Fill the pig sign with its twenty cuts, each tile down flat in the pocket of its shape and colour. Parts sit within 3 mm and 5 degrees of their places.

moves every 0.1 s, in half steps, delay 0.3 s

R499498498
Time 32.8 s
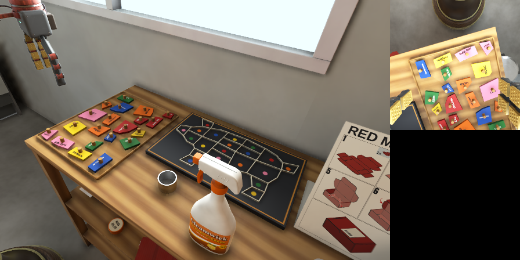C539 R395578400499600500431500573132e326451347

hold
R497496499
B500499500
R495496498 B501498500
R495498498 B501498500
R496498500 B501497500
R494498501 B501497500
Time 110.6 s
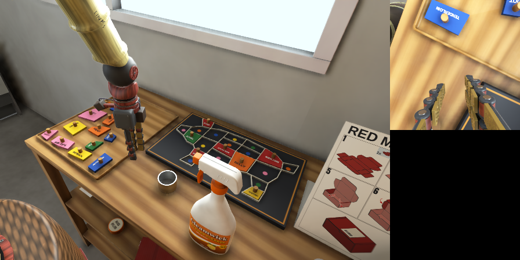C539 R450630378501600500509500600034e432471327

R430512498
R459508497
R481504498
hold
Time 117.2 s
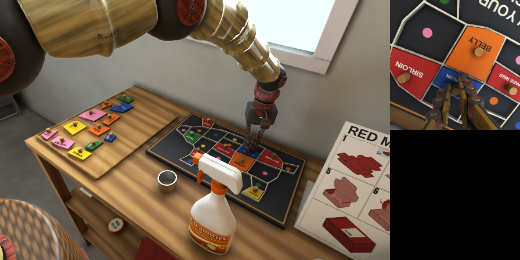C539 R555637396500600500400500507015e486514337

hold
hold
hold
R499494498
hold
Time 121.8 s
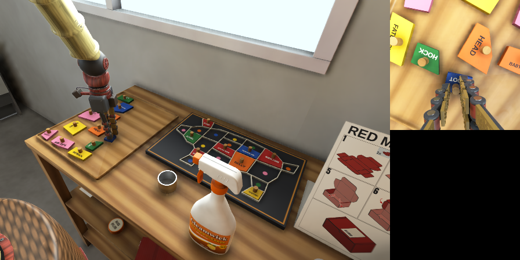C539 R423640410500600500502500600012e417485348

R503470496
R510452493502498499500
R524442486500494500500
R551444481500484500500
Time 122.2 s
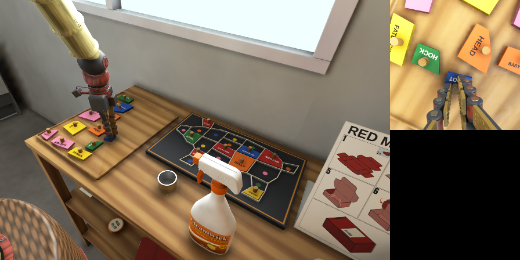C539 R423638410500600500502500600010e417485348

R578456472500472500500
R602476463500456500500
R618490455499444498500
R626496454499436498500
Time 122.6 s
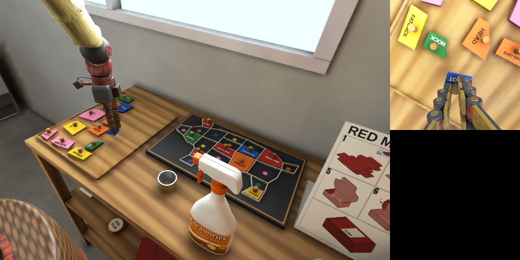C539 R430628408500600501493499600010e419478342

R628496453498434496500
R628496453498432496500
R627498451498432496500
R628496453499434498500
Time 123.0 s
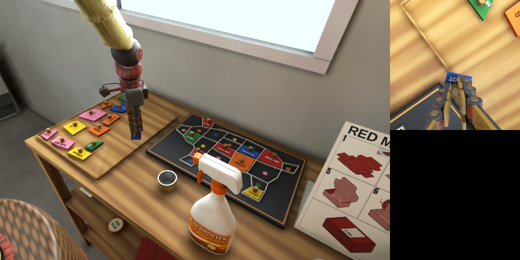C539 R455626399499600501455499589010e431476336

R625498452501436497500
R613502458500444496500
R594510465498454496500
R565520474498470496500
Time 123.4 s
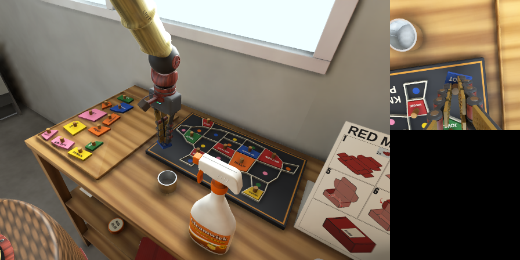C539 R481626390499600500419499558010e445477332

R541528483499484498500
R518528491
R505520497501498497500
R499508498
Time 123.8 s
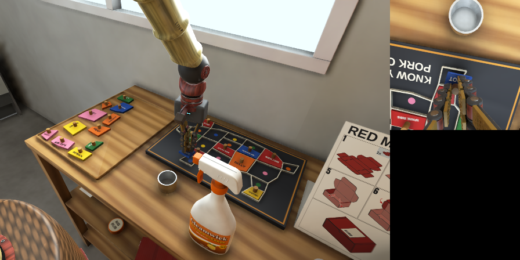C539 R499630384499600500406499533010e455481329

hold
Re512504512
hold
hold
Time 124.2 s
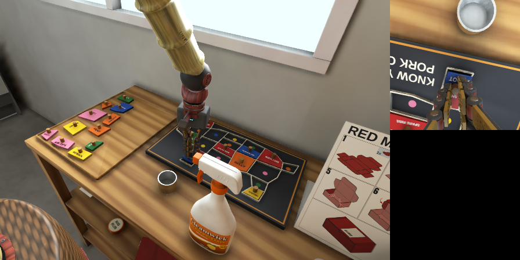C539 R500634384500600500405500531010e458484331

R499498498
R498502496
R498506496500498500500
R500508496
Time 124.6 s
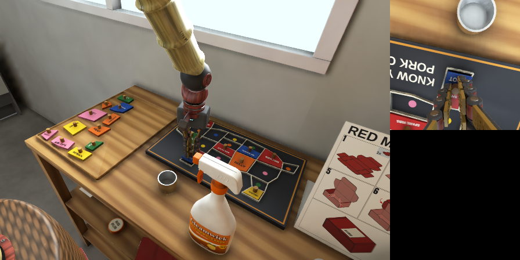C539 R500634384500600500405500532010e458483331

R501508497
R501510497
R499510498
hold
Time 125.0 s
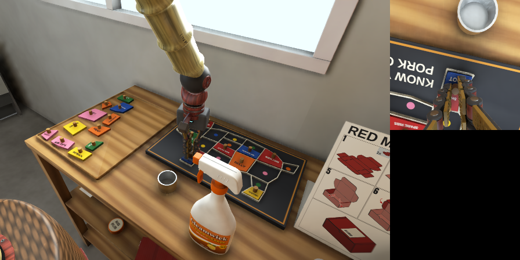C539 R500635383500600500405500531010e458484332

R499502498
hold
hold
R499502498500500500524
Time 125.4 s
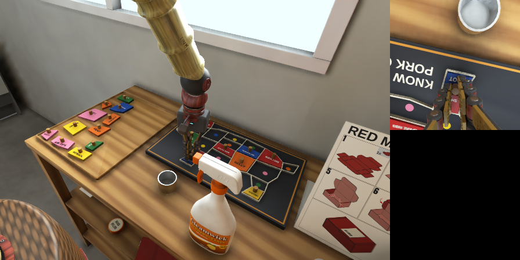C539 R500637384500600500405500531010e459486332

R499500498
hold
R498498496
hold
R499494498
R499486498
R498476496
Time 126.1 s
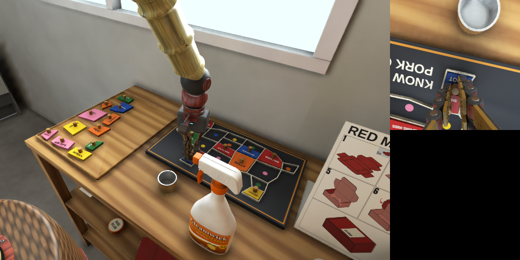C539 R500637384500600500405500531014e459486333

R494468496
R484466499500502500500
R461470505501510502500
R434480509501520502500
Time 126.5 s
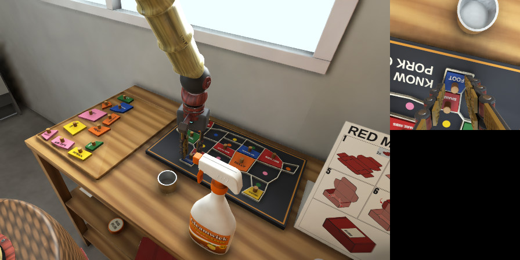C539 R500635384500600500405500531034e458484332

R405490514500532500500
R382496518500540500500
R372496520501548502500
R370496519501552502500
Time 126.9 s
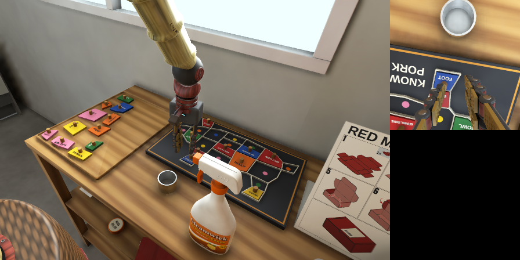C539 R493630385500600500407500537034e453480330

R370498519501552502500
R370496519501552502500
R371498521502554504500
R371500521502554504500
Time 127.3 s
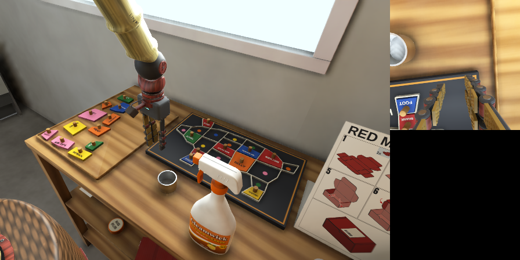C539 R467630389501600500424501565034e439476333

R370504519502552504500
R372510519501550502500
R384514517501544502500
R403516515502536504500
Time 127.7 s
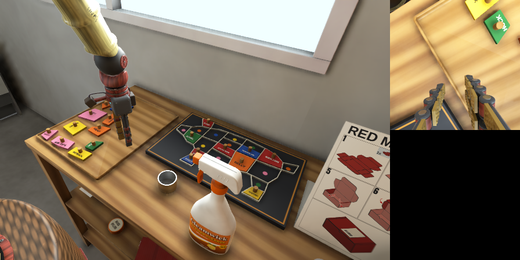C539 R440630394501600500454501589034e425474335

R434512509502524504500
R461506505502512504500
R483500501501504502500
R495498498501502502500
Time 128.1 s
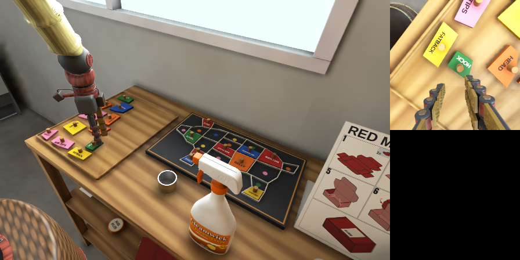C539 R416633397501600500484500599034e413476339

hold
hold
hold
hold
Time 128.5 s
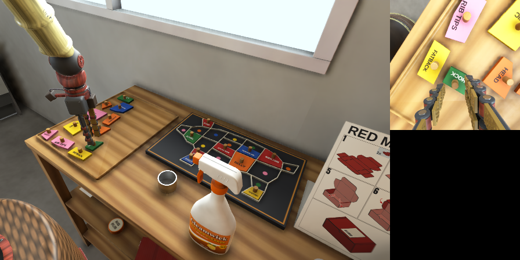C539 R411634398500600500490500600034e410477340

R499518498500500500466
R500536496
R499532494
hold
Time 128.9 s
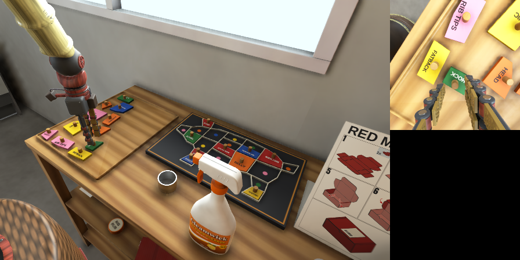C539 R411635398500600500490500600034e410477340

hold
R500494496
hold
hold
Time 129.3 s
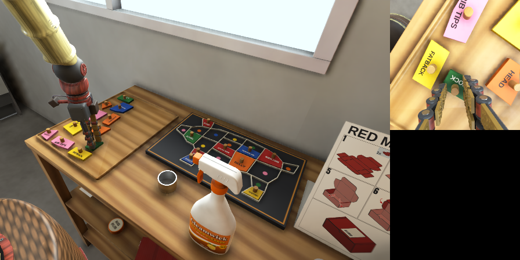C539 R411640398500600500490500600024e410481343

R499484498
R501470497
R511452495500498500500
R526442490500496500500
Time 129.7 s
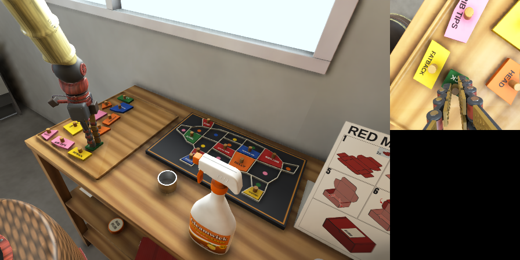C539 R411640398500600500490500600011e410481343

R552444484500490500500
R577456477500482500500
R605476470500474500500
R622488467499466498500
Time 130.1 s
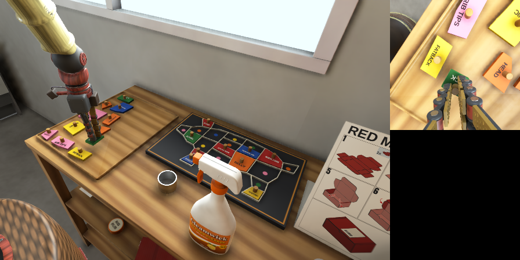C539 R414630397500600500488499599010e411475338

R628498462498462496500
R630498461498460496500
R630498461498458496500
R630496461499458498500
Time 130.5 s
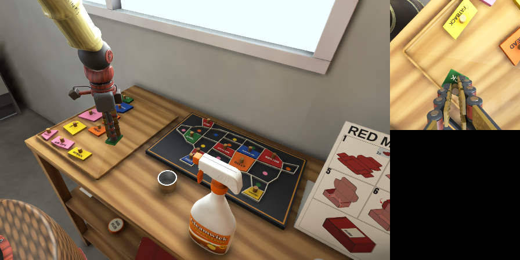C539 R436626391499600501468499595010e422471332

R630498461501460497500
R631498463500460496500
R631498463498460496500
R629496464498458496500
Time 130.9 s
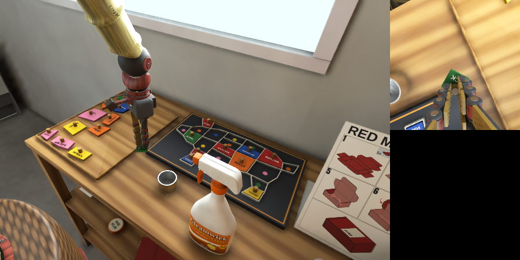C539 R463626384498600500442499582010e435472329

R631498463499458498500
R631498463501460497500
R631498463500460496500
R631496463498460496500
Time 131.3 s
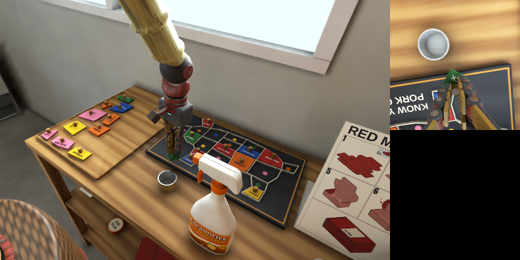C539 R490626377499600500421499561010e449475325

R631498463498460496500
R631498465499458498500
R629498464499458498500
R627498464501462497500
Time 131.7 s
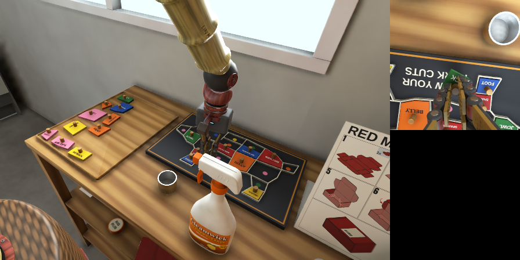C539 R517626370499600500407499536010e463479322

R613504467501468497500
R595508473500472496500
R564520481498482496500
R537526489499490498500
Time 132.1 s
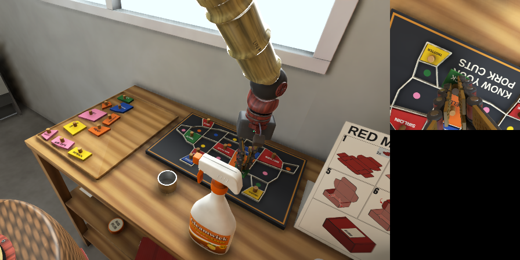C539 R544626363499600500400499509010e477487319

R514528496
R504518500
R496510500
hold
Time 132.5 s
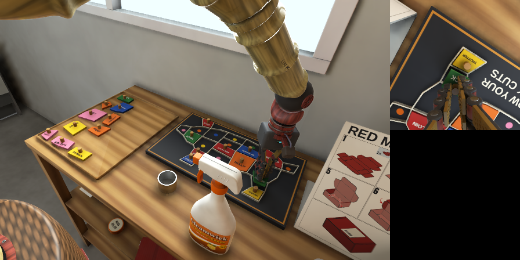C539 R557631360499600500400499497010e486495317

hold
hold
hold
hold
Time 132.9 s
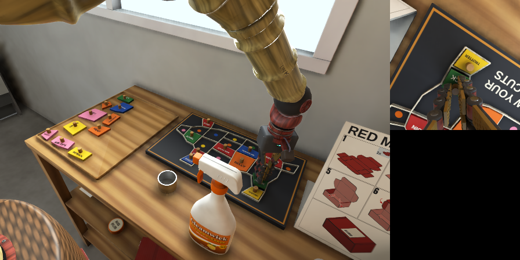C539 R557634360500600500400500497010e487497318

R499500498
R499504498
R498506496
R497508499
R497508499
R497508499
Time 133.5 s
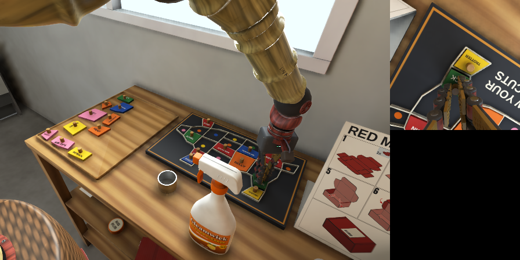C539 R557635360499600500400499497010e487498318

R497508499
hold
hold
R497502499500498500524
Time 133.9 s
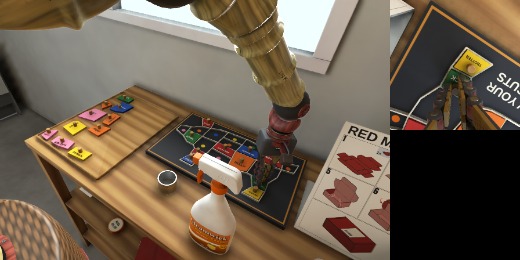C539 R557637360500600500400500497010e488499318

R497500499
hold
hold
hold
